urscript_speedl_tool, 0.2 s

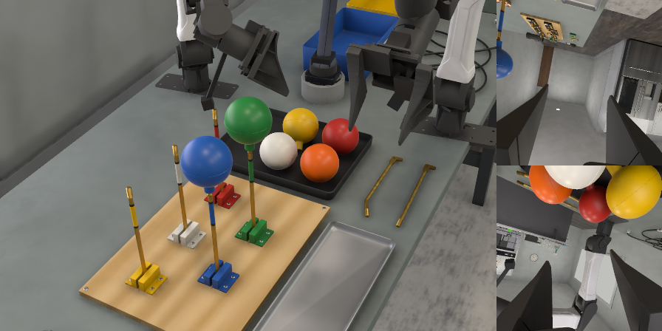R 31 681 1144, 87 47 -13, -10 43 90, 75. L 164 575 838, -46 40 -79, 87 1 -50, 75. Camera 842, -3 60 80, 100 4 0

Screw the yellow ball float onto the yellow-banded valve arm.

speedl(in_tool([-0.014, 0.088, 0.036, -0.65, 0.02, -0.35]), a=5) # right
rq_move(1) # right
speedl(in_tool([0.000, 0.000, 0.000, 0.00, 0.00, 0.00]), a=5) # left
rq_move(1) # left
